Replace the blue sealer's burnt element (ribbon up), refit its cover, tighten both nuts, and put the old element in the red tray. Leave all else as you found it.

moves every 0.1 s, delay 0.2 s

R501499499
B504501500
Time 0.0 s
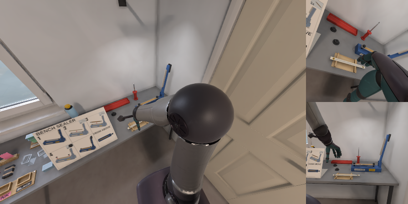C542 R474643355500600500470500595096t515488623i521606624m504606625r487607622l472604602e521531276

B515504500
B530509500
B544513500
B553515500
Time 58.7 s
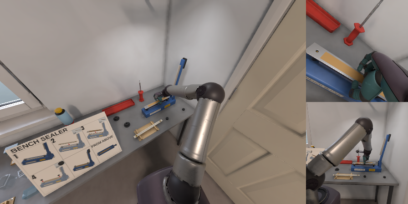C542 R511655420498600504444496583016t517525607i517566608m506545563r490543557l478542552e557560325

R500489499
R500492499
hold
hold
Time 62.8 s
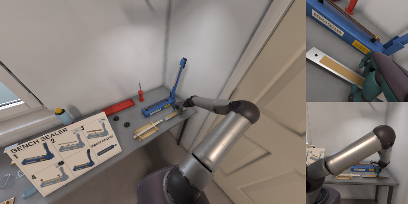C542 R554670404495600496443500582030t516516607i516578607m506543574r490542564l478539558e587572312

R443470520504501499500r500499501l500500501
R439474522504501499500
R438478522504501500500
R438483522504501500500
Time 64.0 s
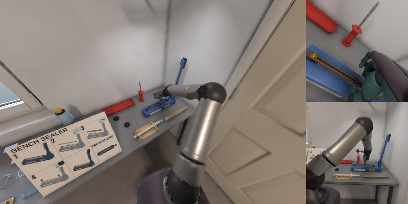C542 R511654420496600505445493583030t516516607i516578607m506543574r490540566l478539560e558559324

R500507499t500505499i500495500
R500514499
R500518499t501505500i501495501
R500516499t501503500i501495500
R500513499
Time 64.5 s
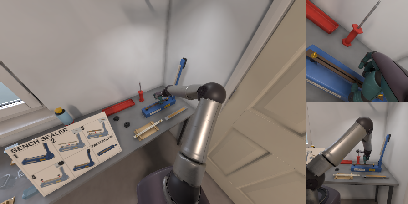C542 R511655420496600506445493583025t516519606i516574607m506543574r490540566l478539560e558560325

R500511499t500502500
R500508499i500499500
Rt500499500
Rt500502499i500496499m500500499l501500499
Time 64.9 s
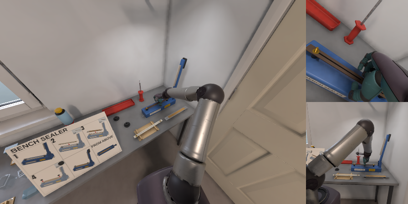C542 R511660420496600506445493583019t517523606i517570607m506543574r490540566l478539560e558563327

Rt501502500i499500500m500500501l501500500
Rt500505499i500496499m500500499r500500499l500500499
Rt500500501i500502501m500500501r500500501l500499500
Rt500504501i500496501r500500501
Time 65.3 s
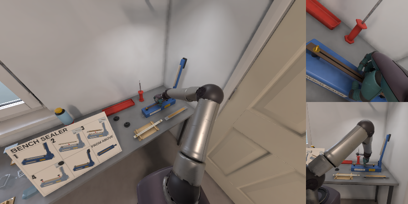C542 R511662420496600506445493583016t517524606i517567607m506543574r490540566l479539559e558563327

Ri500496501l500500501
Rt501504500
Rt501503500i501494500
Rt500503500i501495500
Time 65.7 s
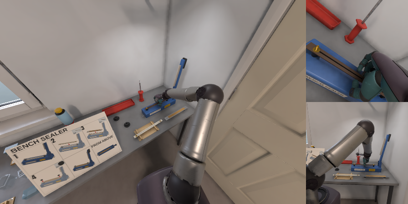C542 R511662420496600506445493583011t517528607i517565608m506543574r490540566l479539560e558563327

Rt500498500i501494500
Rt500499499i500498499r500500499l501500499
Rt500503497i500497497m500500498r500500498l501500498
Rt500506497i501495496m500500497r500500497l501500497
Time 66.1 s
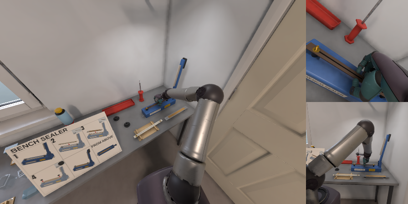C542 R511661420496600506445493583007t518529607i518560609m506543574r490540566l478539560e558563327

Rm500500497r500500497
R500498499t500505499i501494498m500500497r500500497l501500497
R500496499t500502500i501495499m500500497r500500497
R500493499m500500497r500500497l500500498
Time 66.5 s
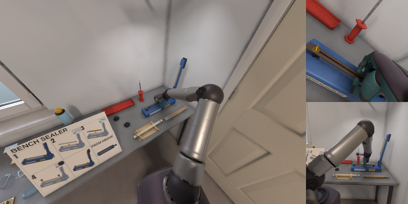C542 R511661420496600506445493583005t518532606i518559607m506543571r490540563l479539557e558563327

R500490499m500500497r500501498l500501498
R500490499
hold
R500496499
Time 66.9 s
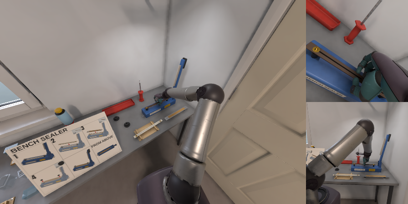C542 R511659420496600506445493583005t518532607i519559608m506544568r490540560l479540554e558562327

R500498499
hold
hold
R500496499
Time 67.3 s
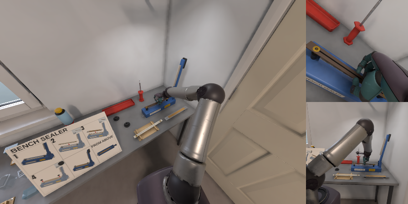C542 R511658420496600506445493583004t518532607i519559609m506543567r490541560l479540554e558562326

R500493499
R500491499
R500490499
R500490499
R500490499
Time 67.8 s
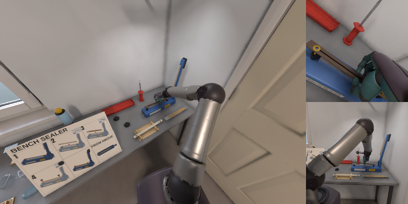C542 R511657420496600506445493583005t518532607i519559609m506543567r490541560l479540554e558561325

R500493499t500503497i500496498m500501499r500501499
Rt500504496i500495497m500501498r500501498l500501499
hold
Rt501505496m500500498r499501498l500501498
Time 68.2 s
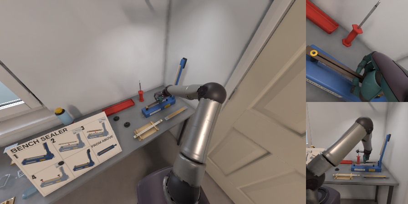C542 R511654420496600506445493583004t518532607i519558608m506544567r490541560l479540554e558560324

hold
hold
R486489500499500499500i501495498m500501498r500501498
R472479501498500499500
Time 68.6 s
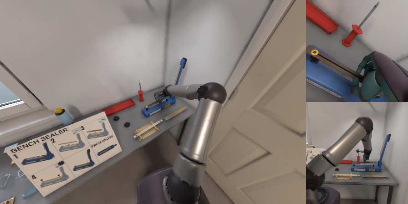C542 R511654420496600506445493583005t518532607i518559607m506544564r490542557l478541552e558560324

R455470501497500498500
R447467501497501497500
R440469501496501497500
R437472501496501497500
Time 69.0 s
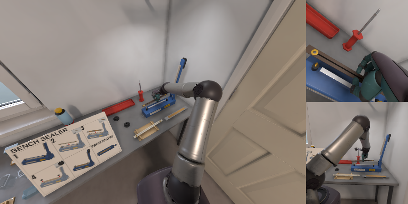C542 R504649421497600504445495583005t518532607i518559607m506545562r490543556l478542551e551557324

R435477502496501497500
R434483502496501497500
R433490502496501497500
R432497501496501497500
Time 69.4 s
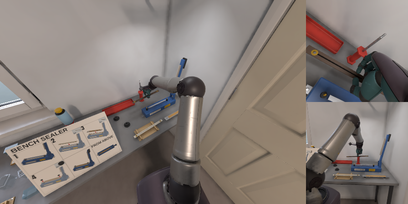C542 R484640421501600499445501584005t518532607i518559607m506545562r490543556l478542551e535554325

R433504501496501497500e455524517
R433511501496500498500e455530518
R435517502496501498500
R437523502496501498500
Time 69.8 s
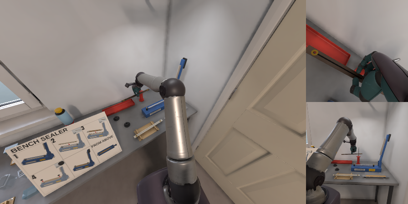C542 R462638422504600494446507584005t518532607i518559607m506545562r490543556l478542551e519558329

R439528501496501497500
R442532501496500497500
R445536501496500497500
R450537501496501498500
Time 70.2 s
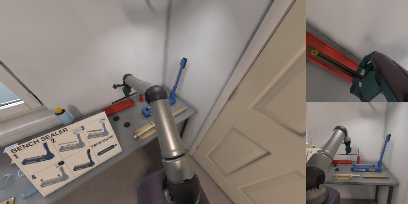C542 R441645422507599488448513584005t518532607i518559607m506545562r490543556l478542551e503571335

R459533500497501498500
R471525499
R484514499t500505495i501495499
R494506499
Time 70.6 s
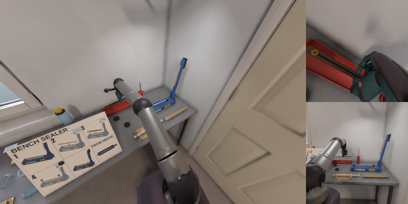C542 R424657422510598483449519584005t518532607i518559607m506545562r490543556l478542551e487594338

hold
hold
R502499498
hold
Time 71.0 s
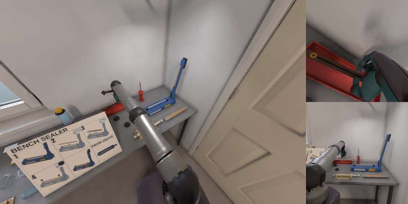C542 R419661423511598483449520584005t518533606i519560609m506545562r490543556l478542551e482607337

hold
hold
hold
hold
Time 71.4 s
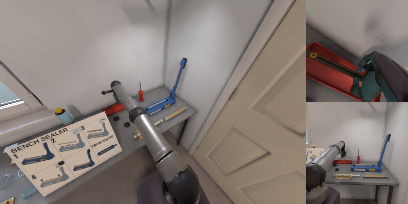C542 R419661423510598483449520584005t518533606i519560609m506545562r490543556l478542551e482606337

hold
R502498498
R503498498499500500500
R503498499
R502499499
Rt500503497i500493496
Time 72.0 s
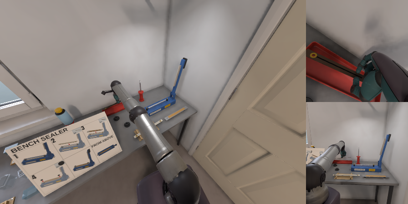C542 R419661422511598483449520584005t518533606i519560609m506545562r490543556l478542551e482606337

hold
hold
R501502500502500502500
R501504499505500503500
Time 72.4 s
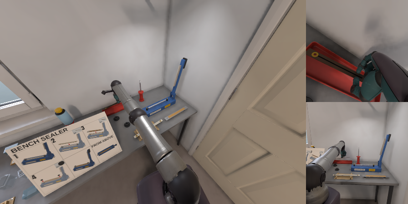C542 R419661423510598482449520583005t518533606i518560609m506545562r490543556l478542551e481609337

R503506497507501505500
R503509496509501507500
R503513496512501509500
R502514496512501509500
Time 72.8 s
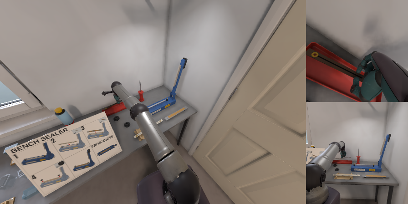C542 R419662423508599486449516584005t518533606i518560609m506545562r490543556l478542551e485598337

R503513496511501507500
R503513497507501505500
R502515498
R501516499
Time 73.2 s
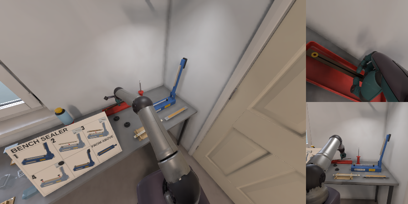C542 R419667422499600499449500586005t518533606i518560609m506545562r490543556l478542551e489585336

R501516499
R500511499
R501506499
hold
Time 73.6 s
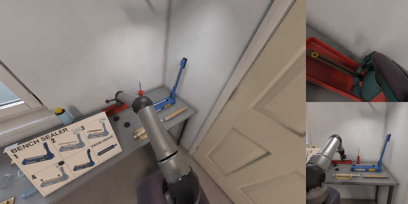C542 R419672422496600502449497586005t518533606i518560609m506545562r490543556l478542551e489585336

hold
hold
Rt500502499i501494497
Rt500501500i500497499
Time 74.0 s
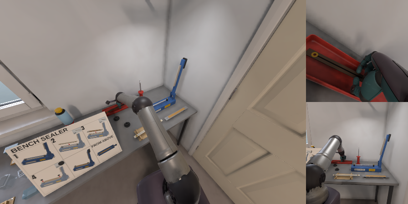C542 R419674422496600502449497586005t518533606i518560609m506545562r490543556l478542551e489586336

Rt500499500i500501500
Rt500497500i499503500
Rt500495500i499506500
Rt500496500i499506500m500500501r500500501
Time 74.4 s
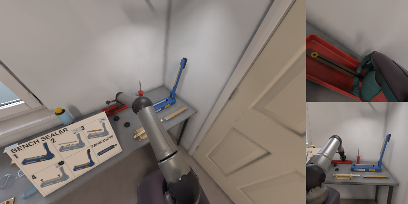C542 R419674422496600502449497586006t518532606i518560609m506545562r490543556l478542551e489586336

Rt500498500m500499503r500499502l500499502
hold
R501498499m500499503r500500502
R501487499r500500501l500500501
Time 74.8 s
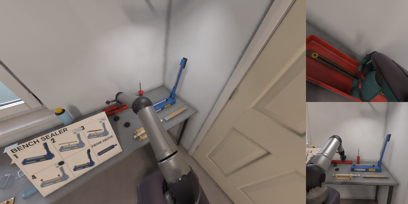C542 R419674422496600502449497586013t518528606i517567609m506545564r490542557l478541552e489586336

R501474499
R507463495i500499499m500500503r500499503l501499502
R515461489m500500505r500498503l501498503
R529472477500499500500m500500506r500498504
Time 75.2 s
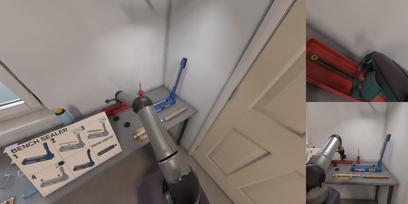C542 R420669422496600502449497586013t518528606i517567609m506544567r490542559l478541554e489585335

R542486466501498500500r500499503l501499503
R552498458m500500503l500500502
R556503455501498500500r500500502
R558505454500498500500r500500502l500500501
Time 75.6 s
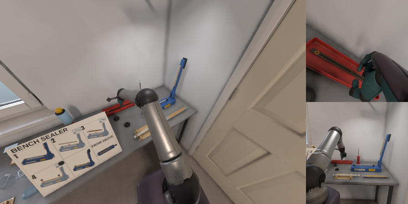C542 R429661415496600503448496586012t518528606i517566608m506544573r490540563l479538557e495571331

R558505454500497500500l500500501
R557505454500497500500l500500501
R557505454
R557506454500498500500
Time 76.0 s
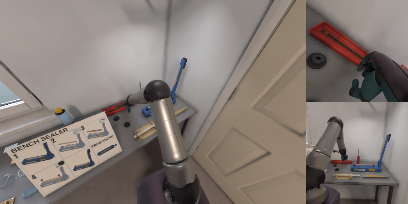C542 R450663398496600504446494584012t518528606i517566608m506544574r490540566l478539559e509554321

R557506454501498500500
R557505454501497500500
R556505454
R556505455500498500500e536485481
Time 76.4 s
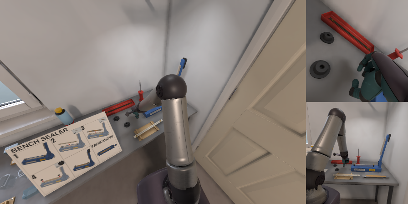C542 R466665385496600505444493583012t518528606i517566608m506544574r490540566l478539559e517547316

R554505457500498500500
R546505462500498500500
R537504469500498500500
R526503478
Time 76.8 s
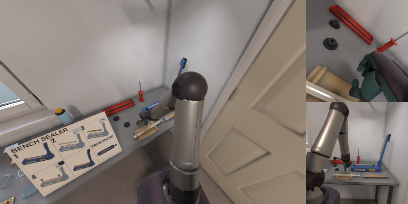C542 R484666371496600506442493581012t518528606i517566608m506544574r490540566l478539559e528542310

R518502485
R510500491
R505500495
hold
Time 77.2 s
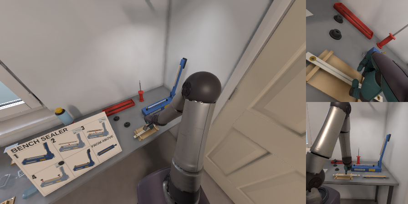C542 R493667364495600506441492580012t518528606i517566608m506544574r490540566l478539559e535540306

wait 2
R501499500
R501502500t500497500i500503500
R501509500
R501515500500499500500
R501517500
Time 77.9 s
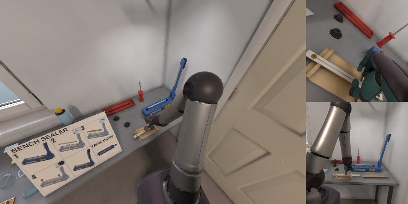C542 R494667363496600506441493580013t518527606i517567608m506544574r490540566l478539559e536540306

R501515499
R501513499
R500510499t499500500
R500506499
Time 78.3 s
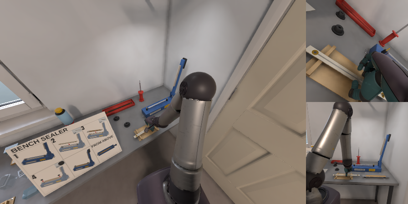C542 R494673363495600506440493580016t518525606i517569608m506544574r490540566l478539559e534543311

hold
hold
R501500499
hold
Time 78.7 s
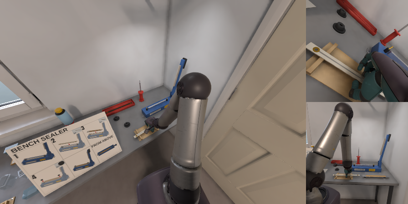C542 R494675363495600506440493580016t517525606i517569608m506544574r490540566l478539559e533544313

hold
hold
hold
R500500500
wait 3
Rt500503500i500496500
Rt500505500i500495500
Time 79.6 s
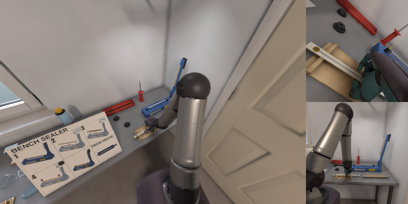C542 R494676363496600506440493580016t517525606i517569608m506544574r490540566l478539559e533544314

Rt501504500i501495500
Rt501503500i501495500
Ri501495500
Rt500502500i500495500
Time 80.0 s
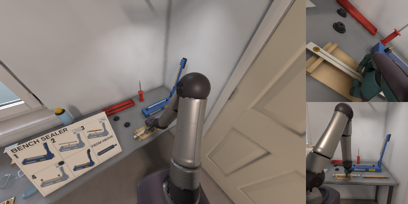C542 R494676363496600506440493580010t517529606i518564608m506544574r490540566l478539559e533544314

Rt500502500i500499500
Rt500500499i500498498
Rt500502498i501496497m500500498r500501498l501501499
Rt500504498i501494497m500500497r500500497l501501497
Rm500500497r500500497
R500498499t501505498i501494498m500500497r500500497l501500497
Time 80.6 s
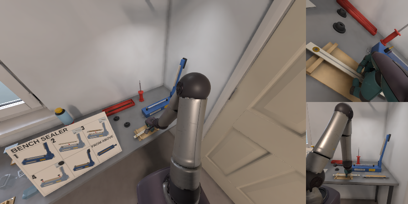C542 R494676363496600506440493580006t518531606i518560607m506544574r490540565l478539559e533544314

R500495499i501493498m500500497r500500497
R500492499t500502499i501495498m500500497r500500497l500500498
R500489499m500500497r500501498
R500488500
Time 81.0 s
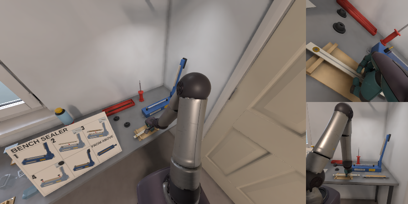C542 R494675363496600506440493580005t518532606i518560608m507544569r490540561l479539555e533544313

R501487500
R501490500
hold
R501497499
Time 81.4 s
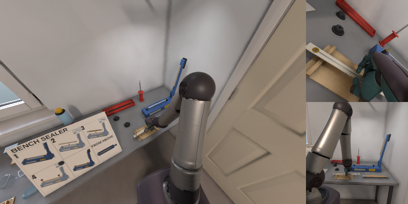C542 R494672364496600506440493580005t518532606i518560608m507544567r490541559l479540554e535542310

hold
hold
hold
R504493511500500499500
R508486524500501499500
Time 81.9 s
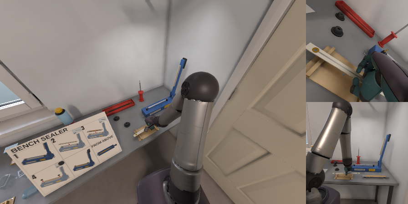C542 R494670363496600506440493580005t518532606i518560608m507544567r490541559l479540554e535541308

R513478540
R516474550500502499500
R519471557500502498500
R521470560500502498500
